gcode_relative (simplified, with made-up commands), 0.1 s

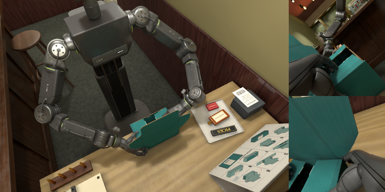R 505 -56 912, -18 87 -46, 95 2 -32, 81, tips 20 -5 103, 18 91 103, 3 101 103, -13 108 94, -29 98 78. L 475 128 913, -1 -40 -92, 2 92 -40, 64, tips 12 -2 105, 18 -78 106, 3 -78 106, -11 -78 102, -23 -78 90. Base. Camera 887 -135 1818, -55 20 -81, 47 88 -10

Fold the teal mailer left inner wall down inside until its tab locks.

T1 G91 G1 X0.2 Y-0.3 Z-0.1 A0.0 B0.0 C0.0 S74.1
T2 G91 G1 X0.3 Y-0.2 Z-0.5 A0.3 B-0.1 C0.2 S63.3
